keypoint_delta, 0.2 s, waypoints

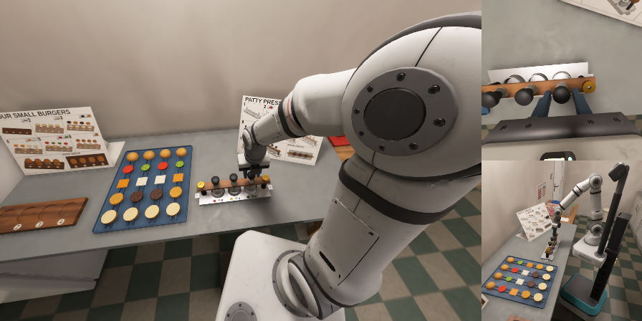R 45 551 365, -1 100 6, 99 0 13, 42. Base. Head 15 52. Camera 684, 0 78 62, 100 0 0

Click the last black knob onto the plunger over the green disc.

R500492500 B500500500
